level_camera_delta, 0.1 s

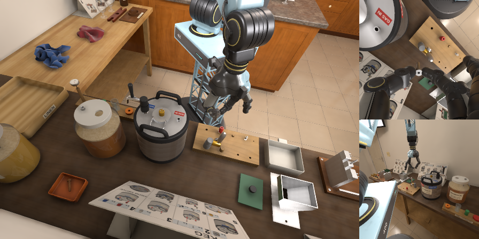R 166 466 406, 1 100 0, 91 -1 42, 9, tips 0 -18 175, 30 94 176, 0 14 178, -30 94 176. Base. Camera 763, 5 79 61, 100 -7 0

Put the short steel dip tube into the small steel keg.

R445500509500488500491t500506498i500500500m500490496r500500500 B500500500
